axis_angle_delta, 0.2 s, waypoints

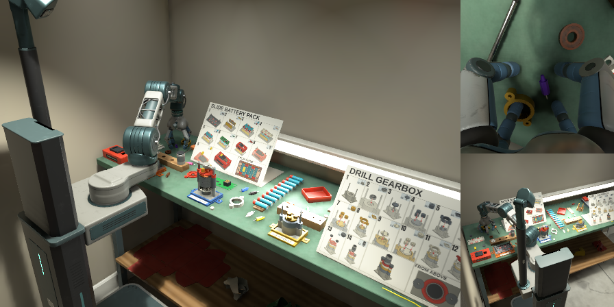R 654 273 20, 0 0 -100, 8 100 0, 80, tips 0 -49 157, 49 0 157, 0 49 157, -50 0 158. Base. Camera -574 -1098 791, 70 58 -41, 64 -77 1

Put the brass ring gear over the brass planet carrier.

position: 0.2 0.2 1.0; rotation: -0.50 0.70 -0.52 0.1; gripper: 8.0; thumb: 0.0 0.0 0.0; index: 0.0 0.0 0.0; middle: 0.0 0.0 0.0; ring: 0.0 0.0 -0.1
base: 0.0 0.0 0.0
